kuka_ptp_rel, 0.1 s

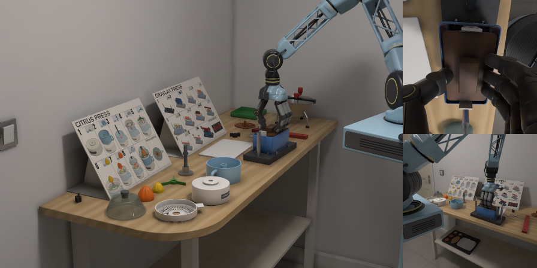R joints 38 44 52 115 133 -48 29, 641 14 128, -3 0 -100, -98 -22 3, 49, tips 0 -40 176, 30 32 178, 0 32 179, -30 32 179. Torso joints 584. Base. Camera -857 1964 813, 67 -68 -28, -71 -70 0

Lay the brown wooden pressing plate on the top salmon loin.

PTP_REL {A1 0.47, A2 -0.63, A3 0.70, A4 0.00, A5 0.70, A6 -0.58, A7 -0.43}
GRIP(47.6)
